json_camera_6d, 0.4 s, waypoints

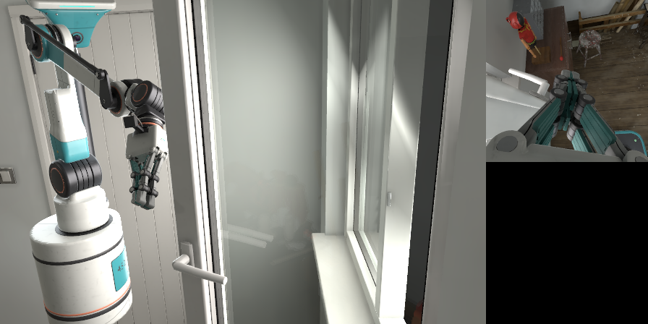R -209 76 836, 4 89 -45, -89 24 39, 0. Camera 1849, -5 -96 -29
{"arm": {"position": [-0.209, 0.076, 0.836], "rotation": [-0.457, -0.387, -0.801, -0.888, 0.241, 0.391], "gripper": 0.000}}

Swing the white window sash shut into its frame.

{"arm": {"position": [-0.202, 0.113, 0.792], "rotation": [-0.436, -0.078, -0.896, -0.786, 0.518, 0.337], "gripper": 0.000}}
